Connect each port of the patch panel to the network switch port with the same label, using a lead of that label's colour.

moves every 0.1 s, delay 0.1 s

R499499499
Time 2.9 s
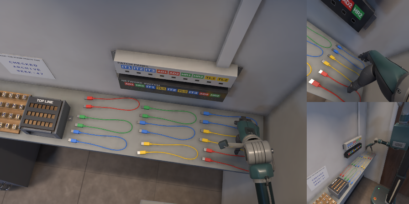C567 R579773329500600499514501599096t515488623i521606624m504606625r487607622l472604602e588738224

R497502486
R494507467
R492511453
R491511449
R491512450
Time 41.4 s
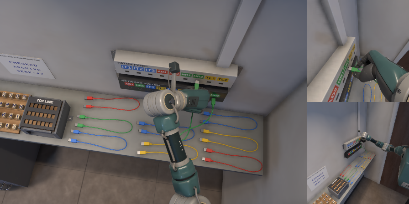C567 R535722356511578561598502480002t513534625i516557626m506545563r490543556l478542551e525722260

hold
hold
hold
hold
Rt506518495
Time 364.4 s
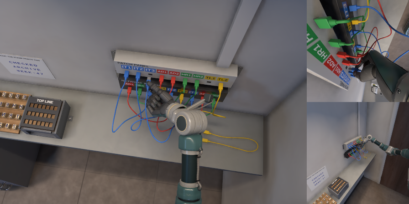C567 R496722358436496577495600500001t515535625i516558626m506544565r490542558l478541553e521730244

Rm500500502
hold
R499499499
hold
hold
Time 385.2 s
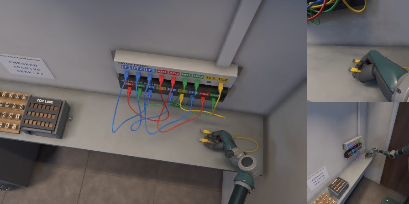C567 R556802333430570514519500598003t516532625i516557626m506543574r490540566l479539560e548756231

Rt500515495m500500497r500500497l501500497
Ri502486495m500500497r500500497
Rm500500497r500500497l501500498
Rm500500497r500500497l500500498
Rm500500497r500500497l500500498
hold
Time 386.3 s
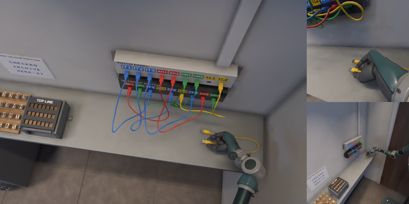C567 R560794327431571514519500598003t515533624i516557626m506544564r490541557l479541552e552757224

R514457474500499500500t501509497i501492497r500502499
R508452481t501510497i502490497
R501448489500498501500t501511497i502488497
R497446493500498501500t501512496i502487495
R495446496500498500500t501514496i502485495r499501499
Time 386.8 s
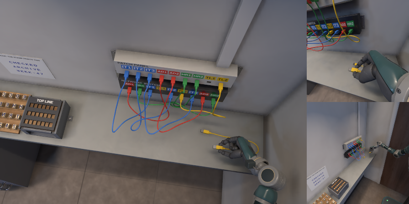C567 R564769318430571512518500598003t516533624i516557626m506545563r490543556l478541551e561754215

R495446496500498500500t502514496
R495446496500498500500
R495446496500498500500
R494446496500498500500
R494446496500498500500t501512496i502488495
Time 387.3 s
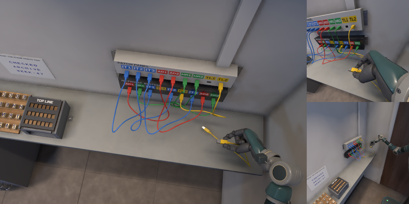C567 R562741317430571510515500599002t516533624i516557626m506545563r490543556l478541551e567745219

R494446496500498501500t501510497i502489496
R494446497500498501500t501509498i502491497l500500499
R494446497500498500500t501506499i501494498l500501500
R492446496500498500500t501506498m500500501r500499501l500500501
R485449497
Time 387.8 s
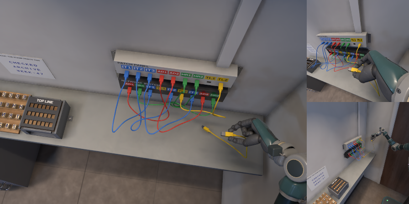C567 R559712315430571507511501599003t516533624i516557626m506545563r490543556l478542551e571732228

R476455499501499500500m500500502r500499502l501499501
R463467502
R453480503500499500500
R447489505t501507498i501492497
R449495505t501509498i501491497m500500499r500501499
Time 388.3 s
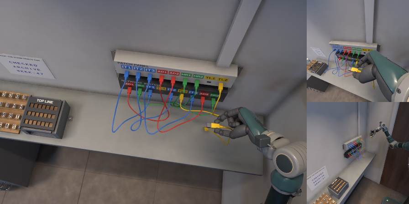C567 R540697317430571507510500599003t516533624i516557626m506545565r490542558l478541552e568727237

R467498502t501506499i501493498
Ri501494498
R499499498m500500501r500500501
Rt501507498
hold
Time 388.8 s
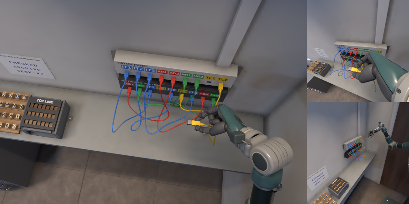C567 R532697318430571507510500599004t516533624i516557626m506545565r490543558l478541552e565728239

hold
hold
R499499499
hold
hold
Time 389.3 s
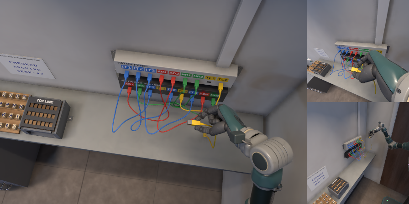C567 R532696318430571507510500600003t516533624i516558626m506545565r490543558l478541552e565728239

R499499499 B500501500
R501499499 B500502500
R502500498 B500504500
R503500498 B500505500
R504499498 B500507500
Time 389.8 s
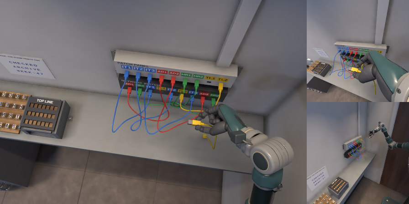C567 R532697318430571507510500600003t516533624i516558626m506545565r490543558l478541552e564728239

R506499498 B500508500
R508499497 B500510500
R509500497 B500511500
R511499497 B500512500
R511499497 B500513500
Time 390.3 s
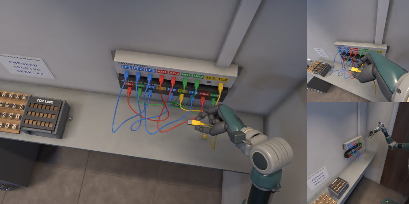C567 R532697318430571507510500600003t516533624i516558626m506545565r490543558l478541552e561727238

R512499497 B500514500
R513500497 B500514500
R514499496 B500515500
R515499496 B500516500
R515499496 B500517499
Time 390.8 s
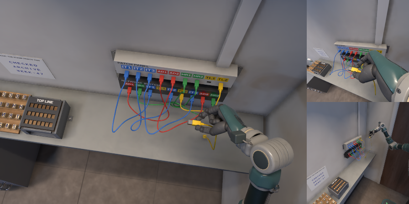C567 R532697318430571507510500600003t516533624i516558626m506545565r490543558l478541552e555726237

R514499497 B500517500
R515499497 B500517500
R515499496 B500517500
R515500496 B500516499
R514500496 B500516500
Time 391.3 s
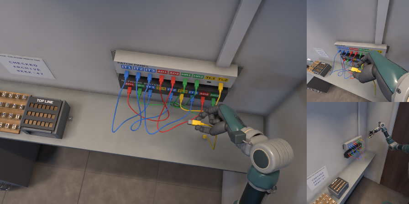C567 R532697318430571507510500599003t516533624i516558626m506545565r490543558l478541552e549724237

R514499496 B500516500
R513499497 B500515500
R512499497 B500514500
R512499497 B500513500
R511499497 B500512500
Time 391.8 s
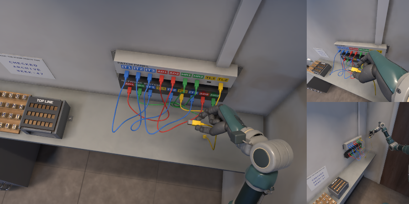C567 R532697318430571507510500600003t516533624i516558626m506545565r490543558l478541552e542722237

R509499497 B500511500
R507499497 B500510500
R506499498 B500509500
R505500498 B500507500
R504500498 B500505500
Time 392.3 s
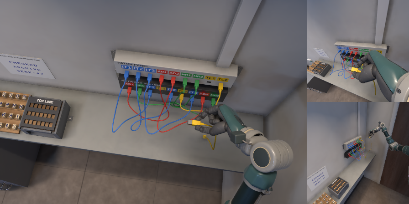C567 R532697318430571507510500600003t516533624i516558626m506545565r490543558l478541552e538720237

R503499498 B500504500
hold
hold
hold
hold
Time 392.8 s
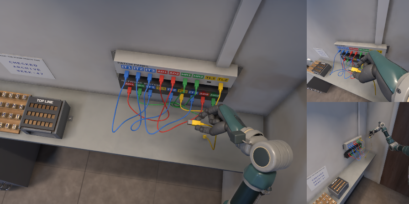C567 R532697318430571507510500600003t516533624i516558626m506545565r490543558l478541552e538720237

hold
R475497502
R452496505
R440496507
R441495507t500508498i501492498r500500499
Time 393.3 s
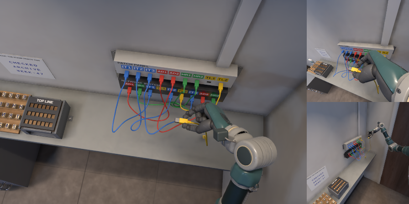C567 R516695320430571507510500599003t516533624i516558626m506545565r490543558l478541552e534724240

R443495507t501509497i502490497m500500499
R444495507t501511497i502489496m500500498r500500498l500501499
R443495507t501506498i501493498
R443495507r500500499
R443496507m500500501r500500501l501499501
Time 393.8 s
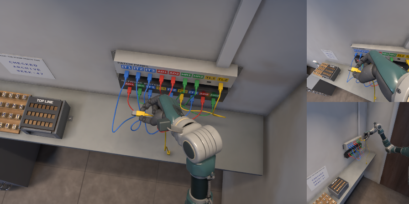C567 R487693324430571507510500599003t516533624i516558626m507545564r490543556l478542551e526726249

R443497507
R443497508
R443498508
R444502508
R451507507500501500500
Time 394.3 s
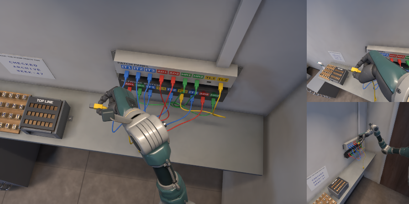C567 R457693329430571507510500599003t516533624i516558626m507545565r490543558l479541552e513726260

R481522499500504500500
R513536490500507500500
R533543485500508500500t500507498
R537542485500509500500t500506499
R534539487499512500500
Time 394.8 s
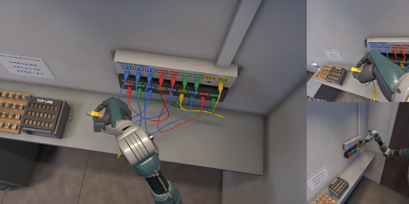C567 R462711326431571515522501598003t516533624i516558626m507545565r490543558l479541552e518739247

R531536488499515500500
R529531489499518499500
R526526490499519499500
R523521492499519500500t501508498
R520518494499519500500t501507498
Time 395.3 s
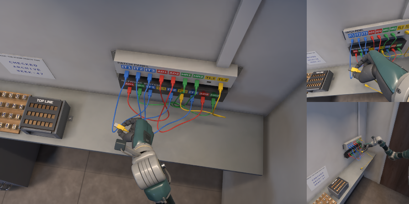C567 R478727321439571535552502585003t516533624i516558626m507545565r490543558l479541552e524749230

R518517495499520499500
R517516495499520499500
R515514496499519499500
R514513498499519499500
R512512500499520500500t500508498i501492497
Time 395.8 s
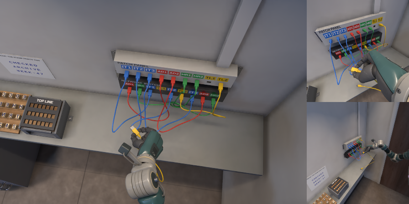C567 R489735320456573553579503561003t516533624i516558626m507545565r490543558l479541552e522754225

R510510502499520500500t500506498i501493498
R508508505498519499500t500507498
R506507506498519499500t501506498
R504506508499520499500
R503505509499520500500
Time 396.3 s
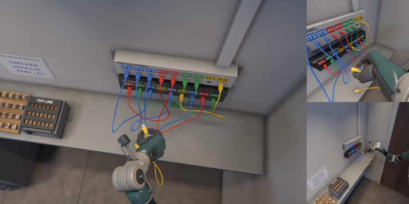C567 R494740324478574563596503529003t516533624i516558626m507545565r490543558l479541552e514757231

R503504512499519500500
R503505515499519499500
R504506521499519499500
R504506527500518499500e481490527
R505507531500513500500
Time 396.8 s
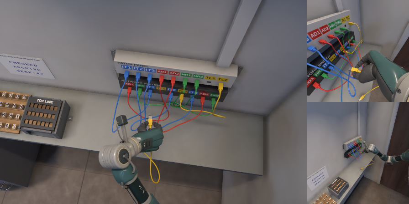C567 R498743334502575566600503494003t516533624i516558626m507545565r490543558l479541552e504754244

R506509532500509500500
R506512530t500507498i501492497
R507514526t500508498i501491497
R508514521500500500500t500510497i502489496m500500499r500500499l500501499
R508512518t500511497i502487496
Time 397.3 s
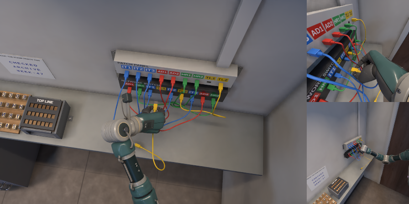C567 R502750350507576565599503486003t516533624i516557626m507545564r490543557l479541552e498751252

R507510518t500513496i502486495
R505507517t500508498i502491497m500500499r500501499e500492508
R503503510t500506499i501493498
Rm500500501r500500501l500500501
Rt500507498
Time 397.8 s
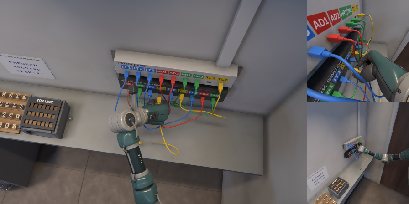C567 R505753357507575565599503486004t515532624i516557626m507545563r490543557l478542551e498748254

Rt500508498i501492497
hold
hold
hold
hold
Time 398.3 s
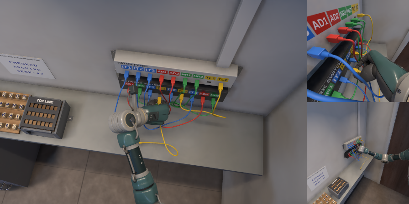C567 R505753357507575565599503486004t515532624i516557626m507545565r490543558l478542552e498748254

R499498502500502501500
R500496506501504502500
R500496506501504502500
R499498504
R499499502
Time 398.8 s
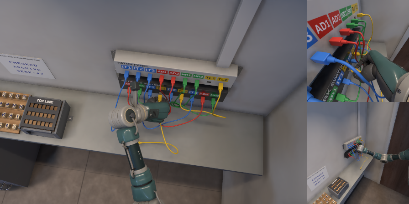C567 R506752359508575565598505482004t515532624i516557626m507545565r490543558l478542552e495746257

hold
R499500500
hold
R499499500
R499498500
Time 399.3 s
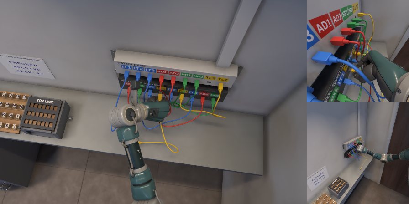C567 R506753360508575566598505482004t514532624i516557626m507545565r490543558l478542552e495746257

hold
R499499501
hold
hold
Rt502509498i502490497
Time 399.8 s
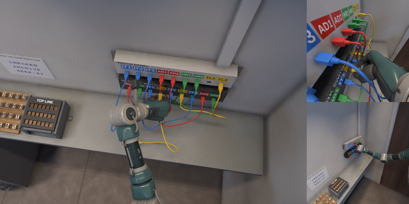C567 R506752360508575566598505482003t514533624i516557626m507545565r490543558l478542552e495746258

Rt501508498i501491497
Rt502510498i502490497r500500499
Rt502511497i502488496m500500499l501500499
R499500500t502514496i503485495
R499500501t502517494i503482493
Rt502518494i503481493m500500499r499500499
R498499502i503481492
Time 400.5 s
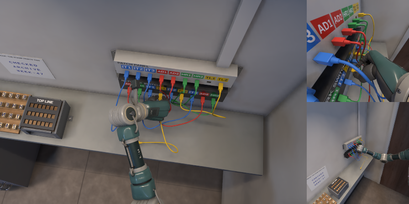C567 R506753360508575565598505481002t514534624i516557626m507545564r490543557l479542551e495746258

hold
R499499502
R499500503
hold
R498499504
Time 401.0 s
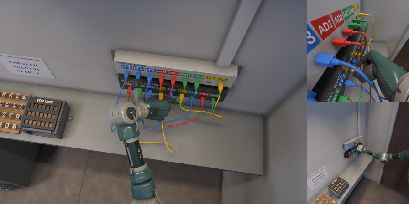C567 R506753361509575565598505481002t513534624i518557626m507545563r489543556l478542551e495745258

hold
hold
R498500503
hold
hold
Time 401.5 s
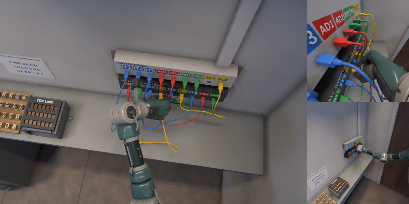C567 R506752361509575565598505481001t512535624i518557626m507545563r489543556l478542551e494745259

R497500502502502500500
R496500500504505500500
R495501500505506500500
R495501501505506500500
R496501502503504500500
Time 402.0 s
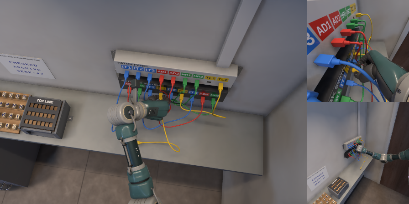C567 R506753361513572568596507474001t512535624i518558626m507545563r489543556l478542551e492746259

R497500503
hold
R498500504
hold
R497500504
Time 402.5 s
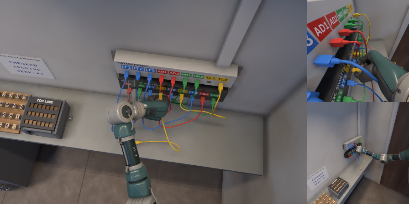C567 R506753361515571569596507472001t512536624i518558626m507545563r489543556l478542551e491745260

hold
R498499503
hold
hold
R498501504508500499500t505519493i501477490
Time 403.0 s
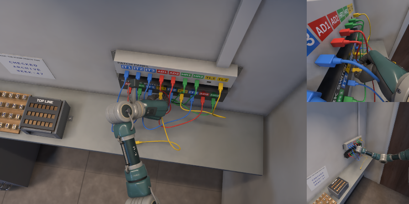C567 R506753362515571569596507472001t512536624i518558626m507545563r489543556l478542551e491745260

R498502505515500498500t506524491i503472487
R499503505518499498500t507524490i502471486
R499503506519499498500
R499504507519499498500e505512487
R499504508518500497500e504508490
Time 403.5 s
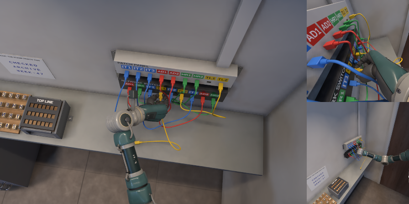C567 R506753363517550585596512474000t508538622i516558626m507545563r489543556l478542551e493753253

R499504509511500498500i505470486
R499502507505499499500t509524490
hold
hold
hold
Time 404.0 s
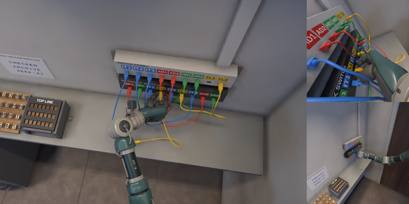C567 R506753364518538591596513476000t509537623i516558626m507545563r489543556l478542551e494754251

hold
R499500503t508522492i505473488m500500501
R499499500t507510497i502486494m500501503r500500502l500500502
R499499499t506496501i500502499m500499506r501498507l501497505
Rt506492501i499508499m500498509r501498509l501498505
R497501497499500497500t506491501i499508499r500499507l500499503
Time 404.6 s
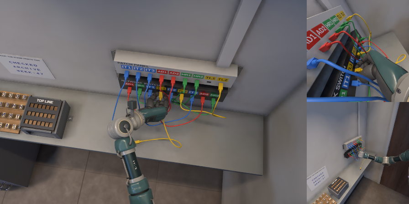C567 R506753364518538591596513476003t511534623i516560626m507544568r490541560l479540555e494754251

R497502494498500493500t505491501i499507499m499500505r500500506l500500502
R497503492498500492500t503493501l500500502
R498503492498500492500t500499500i500503500r500500503
R498503494499500495500i500502501l500500502
Rt497500500
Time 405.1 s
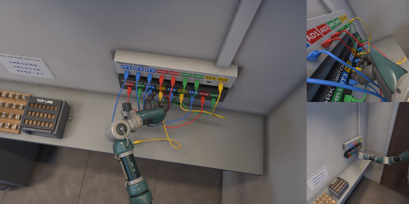C567 R505754362522539590597501476013t517527624i515567624m506544574r490540568l479539558e495756249

Rt497500501i499501501
Rr500500499
Ri499499500
hold
Rt500504500i500497500r500500499
Rt501507500i501494500r500500499
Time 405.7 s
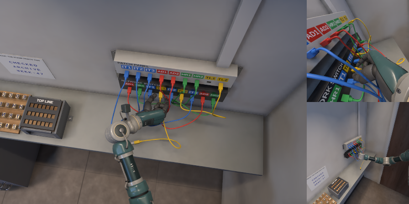C567 R505754361522539590597501476012t514528625i515567626m506544574r490540567l478539559e495756248

Rt501507500
Rt501507500i501494500
Rt500506500i500494500
Rt500502499i500498499
Rt501515495i502485495m500500499r500500498l501500499
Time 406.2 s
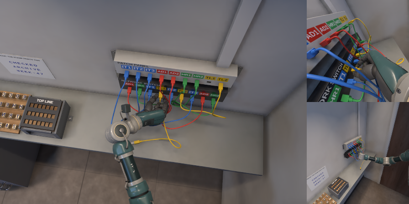C567 R505754361522539590597501476002t515535625i516561626m506544574r490540566l478539559e495756248

Rt503527489i505474489m500500497r500500497l501500497
Rt504534484i506467484r500500497
Rm500500497r500500497l501500497
Ri506469485m500500497r500500497
R499499501m500500497r500500497l500500498
R499499502m500500497r500500497l500500498
